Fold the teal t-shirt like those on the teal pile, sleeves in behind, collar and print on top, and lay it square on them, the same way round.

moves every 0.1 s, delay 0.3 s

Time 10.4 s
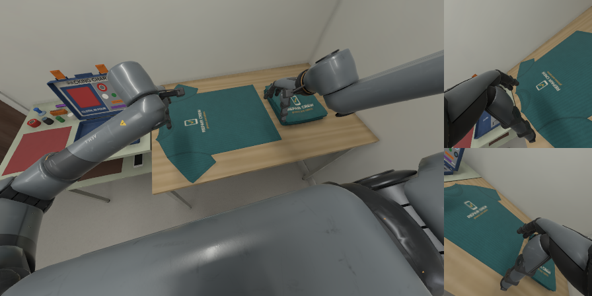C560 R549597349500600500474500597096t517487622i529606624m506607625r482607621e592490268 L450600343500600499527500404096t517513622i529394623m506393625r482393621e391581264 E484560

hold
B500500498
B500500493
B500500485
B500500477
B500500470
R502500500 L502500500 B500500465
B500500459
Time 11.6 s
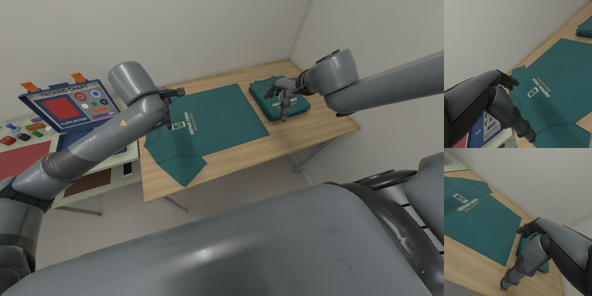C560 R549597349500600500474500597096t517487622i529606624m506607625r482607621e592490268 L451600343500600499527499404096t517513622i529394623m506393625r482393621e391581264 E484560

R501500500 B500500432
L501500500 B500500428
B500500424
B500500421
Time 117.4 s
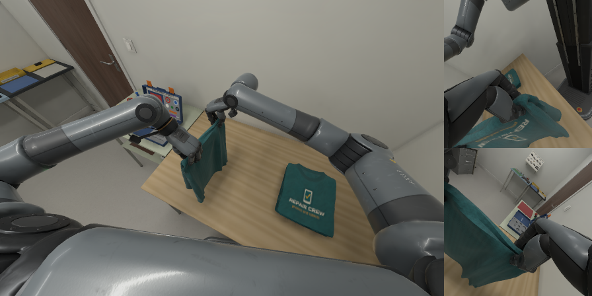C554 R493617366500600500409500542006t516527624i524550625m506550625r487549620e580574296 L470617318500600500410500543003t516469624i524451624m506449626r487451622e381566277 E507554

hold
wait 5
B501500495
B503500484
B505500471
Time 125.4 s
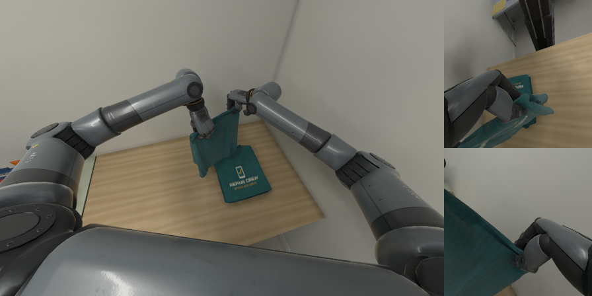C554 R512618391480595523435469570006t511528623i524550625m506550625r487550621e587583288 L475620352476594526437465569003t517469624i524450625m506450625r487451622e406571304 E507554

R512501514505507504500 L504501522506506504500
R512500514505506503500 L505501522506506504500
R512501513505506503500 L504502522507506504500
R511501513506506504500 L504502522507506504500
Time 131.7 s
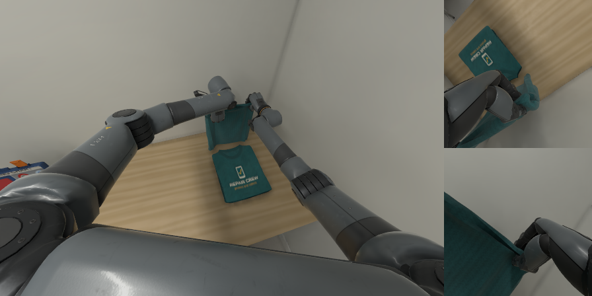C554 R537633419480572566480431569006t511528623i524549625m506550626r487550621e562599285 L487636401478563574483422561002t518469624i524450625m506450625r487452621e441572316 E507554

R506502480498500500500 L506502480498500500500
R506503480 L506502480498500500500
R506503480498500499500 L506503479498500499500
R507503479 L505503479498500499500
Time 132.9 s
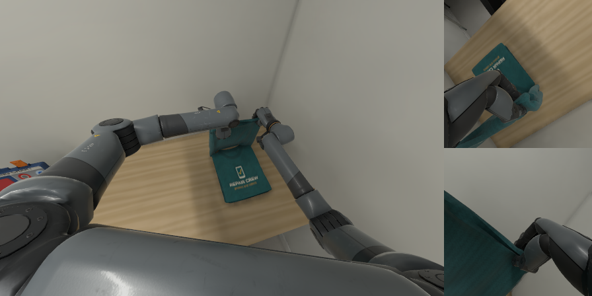C554 R544638394482578560478438575006t511528623i524549624m506550626r487550621e574613261 L494641376480570569480429567003t518469624i524450625m506450625r487452621e430576313 E507554

R504507485 L504508485
R504508486499500500500 L504508486499500499500
R504509488 L503508487
R504509489499500500500 L503509488499500500500
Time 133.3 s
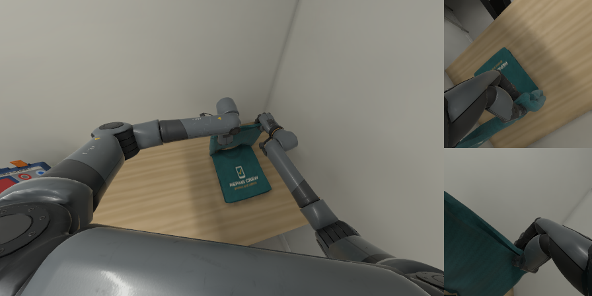C554 R546641387483579558478439576006t511528623i524549624m506550626r487550621e577615254 L496644369480571567480430568003t518469624i524450625m506450625r487452621e429578312 E507554

R503508489 L503509489
R503508491499500500500 L503508491499500500500
R503507492 L502507492
R502506493 L502506493
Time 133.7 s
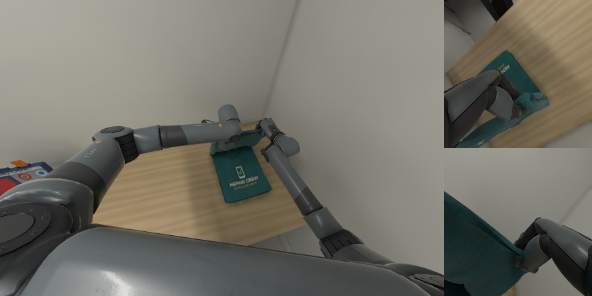C554 R548645381483580557478440577006t511528623i524549624m506550626r487550621e578616249 L497648363480572566480431569003t518469624i524450625m506450625r487452621e429581310 E507554

R501505494 L501505494
R501503497 L500503497
R501501499499500500500
hold
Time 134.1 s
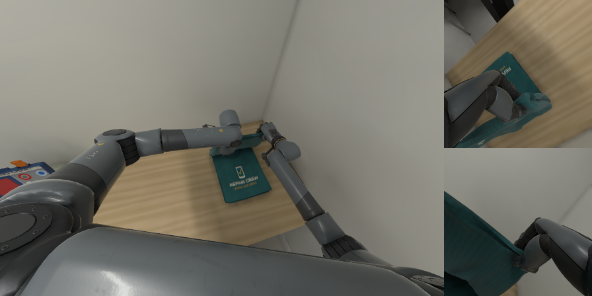C554 R549648378483580557478441577006t511528623i524549624m506550626r487550621e579617246 L498651360481573566480431570003t518469624i524450625m506450625r487452621e429583309 E507554

hold
hold
hold
hold
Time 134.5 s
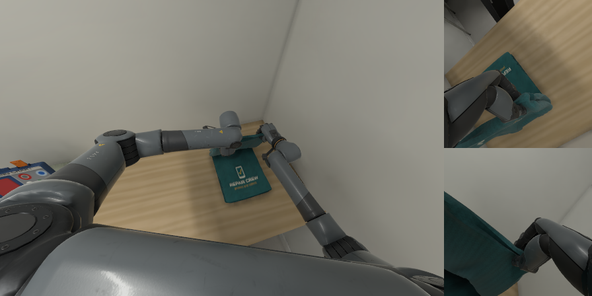C554 R549649377483581556478441578006t511528623i524549624m506550626r487550621e579617245 L498651360481573566480431570003t518469624i524450625m506450625r487452621e429583309 E507554

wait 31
R501502497 L501502497
R501505494 L502505494499500500500
R502507492 L503507491
R503508491500501499500 L503508490499500499500
R504509489 L503509489
R503511488 L503511488499500500500
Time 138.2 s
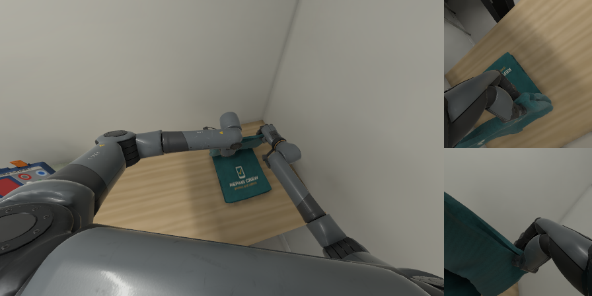C554 R549650376483581556478441578006t511528623i524549624m506550626r487550621e579617244 L499653358481573565480432570003t518469624i524450625m506450625r487452621e429584309 E507554

R503512488 L504512487499500500500
R504514486499500500500 L504513486499500499500
R505514485 L504514485498500499500
R505515485 L504515485
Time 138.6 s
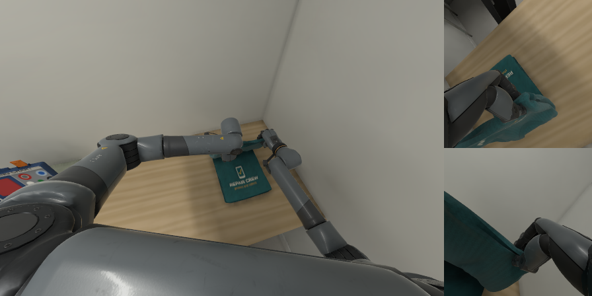C554 R551654372484581556478441578006t511528623i524549624m506550626r487550621e579618240 L500657354481574564479433571003t518469624i524450625m506450625r487452621e430586308 E507554

R504516485 L505515485499500500500
R504517484 L505516484499500499500
R505517484 L504517484498500499500
R505518484499500499500 L504517484
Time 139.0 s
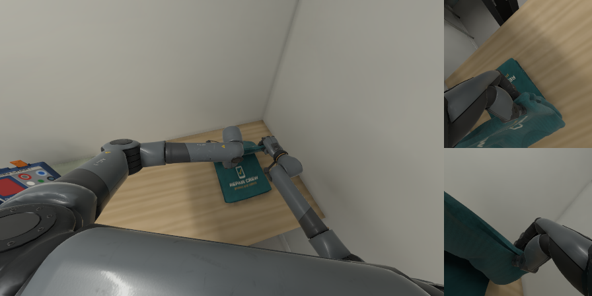C554 R552660366484582556478442578006t511527623i524549624m506550626r487550621e579619235 L502663348482576563479435573003t518469624i524450625m506450625r487452621e430589306 E507554

R505518484 L505518484498501500500
R505518484 L505518484
R505519484 L504517485499500499500i498521490
R504519485 L504517485498500499500
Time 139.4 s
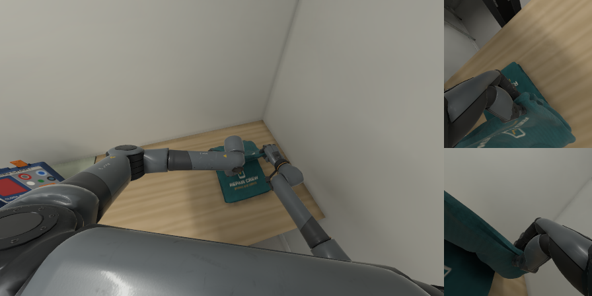C554 R554668359485582555477443579006t511527623i524549624m506550626r487550621e579619229 L504671341482577561478436574003t518469624i524450625m506450625r487452621e432593303 E507554

R504517486 L504517486
R504517486 L504517486499500500500t504462484
R504515486 L504516486498500499500
R504515487 L503514487t504462483
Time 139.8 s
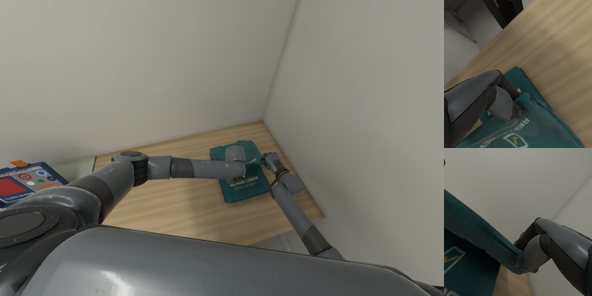C554 R556676352485582555477443579006t511527623i524549624m506550626r487550621e578619225 L506678334483579559478439576003t518470624i524451624m506450625r487452621e433597300 E507554

R504513488 L503512488499500500500
R504512489499500500500 L503512488498500500500t504462483
R503511490 L503510490
R503509491 L503509491499500499500
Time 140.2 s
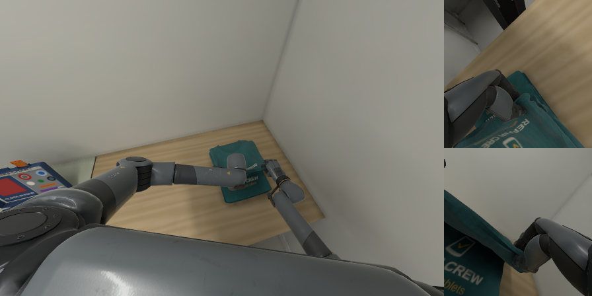C554 R558683346485582555477443579006t511527623i524549624m506550626r487550621e578619222 L508686328484580557478440577002t517469624i524451625m506450625r487451621e435600298 E507554

R502507492 L502507492499500499500
R502506494499500500500 L501506494
R501503497 L501503496
R500501499
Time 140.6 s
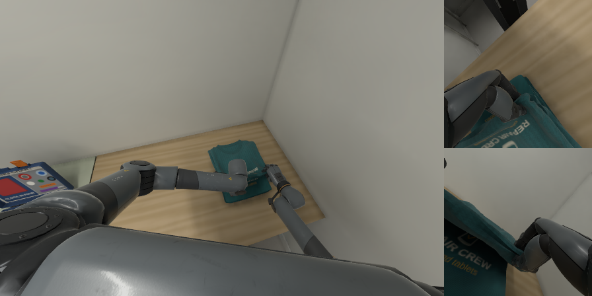C554 R559688341485582555477443579006t511527623i524549624m506550626r487550621e578618221 L509690323484581556477442578002t517469624i524451625m506450625r487451621e437602296 E507554

L500500500499500500500
hold
hold
hold
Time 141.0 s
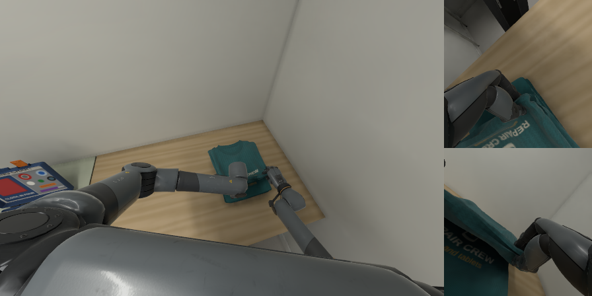C554 R560690340485583554477444579006t511527623i524549624m506550626r487550621e579618220 L510692322484582555477443579002t517469624i524451625m506450625r487451621e438603295 E507554

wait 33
R501501498 L500501498
R501502497 L500502497
R501503496 L501503496
R501504495499501500500 L501504495499500500500
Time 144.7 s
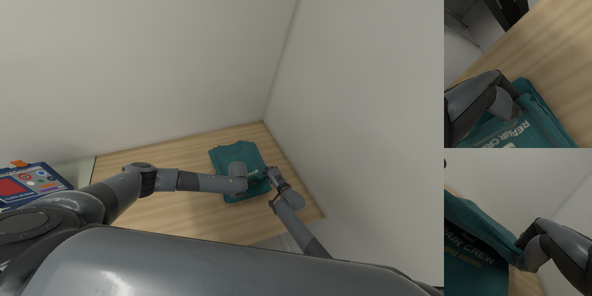C554 R560690340485583554477444580006t511527623i524549624m506550626r487550621e579618220 L510692322484582555477443579002t517469624i524451625m506450626r487451621e438603295 E507554

R501505494 L501505494
R501505493499500500500 L501505493499500499500
R502506493 L501505493499500499500
R502506493499500500500 L502505493
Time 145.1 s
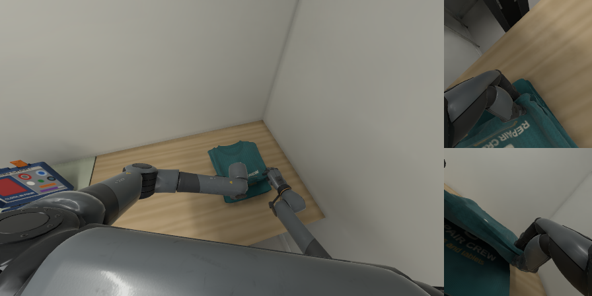C554 R560691338485583553477444580006t511527623i524549624m506550625r487550621e578618219 L510693320484583554477444579002t517469624i524451625m506450626r487451621e438604294 E507554

R501506493 L502506493499500500500
R501505493499500500500 L501506493498500500500
R501505494 L501505493
R501504495499500499500 L501504494499500499500
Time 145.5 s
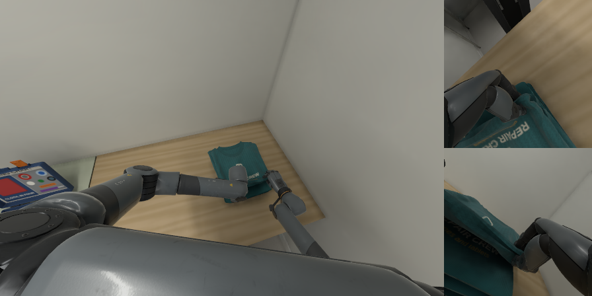C554 R561694335485584553477445581006t511527623i524549624m506550625r487550621e578618218 L511696317485583553477445580002t517469624i524451625m506450626r487451621e439605293 E507554

R501503495 L501503495
R500503496499500500500 L500503497
L500502498
hold
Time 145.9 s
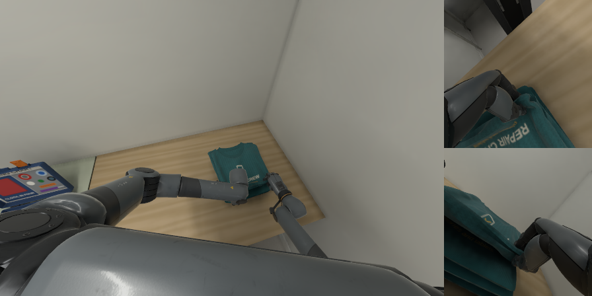C554 R561696332486584552477447581006t511527623i524549624m506550625r487550621e578618217 L511698314485585551476447581002t517469624i524451625m506450626r487451621e439606292 E507554

R501500500
L500500499
hold
hold
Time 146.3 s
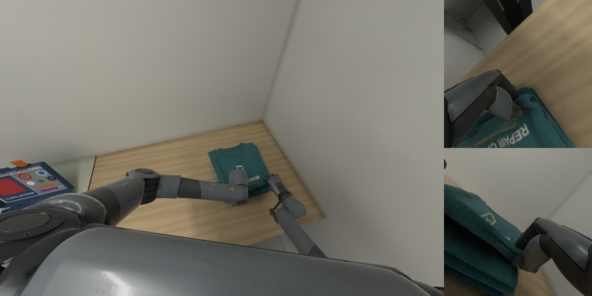C554 R561697332486585551477447582006t511527624i524549624m506550625r487550621e578618217 L511699314485585551476447581003t517469624i524451625m506450626r487451621e440606292 E507554

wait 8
Rr500495498 L500500500499500500500t504462484
R500499500t508531490i499487494m500494496r500500499 Lt503470489i499513494m500506496r500496500
R500499500499500500500t507512497i501508501m500510499r499511500 L500499500499500500500t501491497i501494500m500491499r499485501
Rt506494500i502523501m500519500r498521500 L500499499t499510500i502479501m500482500r498476500
R500499499t505489500i502522500m500520499 L500499499499500500500t500515500i502476500m500481500r498480500
